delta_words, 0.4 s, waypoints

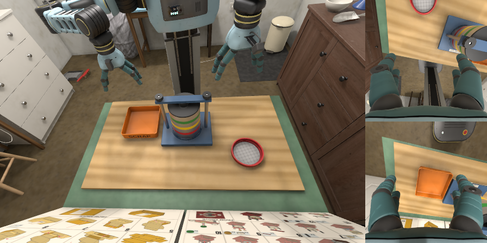R -272 414 505, 0 100 0, 98 0 18, 112, tips 19 -66 131, 19 66 131, -19 66 131, -19 -66 131. L 137 340 437, 0 100 0, -98 0 -18, 112, tips 19 66 131, 19 -66 131, -19 -66 131, -19 66 131. Base. Camera 1404, -8 81 59, 100 9 0

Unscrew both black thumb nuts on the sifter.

R right 1 down 1 near 3 tipaway 0 L right 1 down 2 near 3 tipaway 0 B556512398
